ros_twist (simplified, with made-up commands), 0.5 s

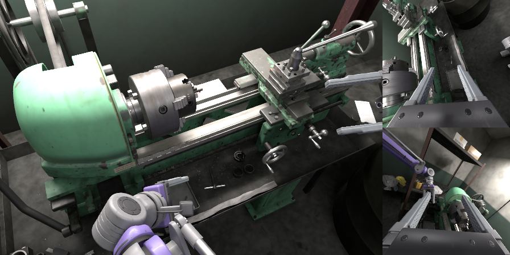R 378 -175 605, 31 95 -7, 88 -25 41, 80. L 441 105 356, 29 -64 -71, -85 17 -50, 58. Camera 177 228 992, 55 -27 -79, -42 -91 2

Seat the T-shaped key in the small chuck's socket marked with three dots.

right_twist: {linear: {x: 0.000, y: 0.000, z: 0.000}, angular: {x: 0.00, y: 0.00, z: 0.00}}
right_gripper: {position: 0.080}
left_twist: {linear: {x: 0.045, y: -0.072, z: -0.112}, angular: {x: 0.57, y: -0.28, z: -0.36}}
left_gripper: {position: 0.053}
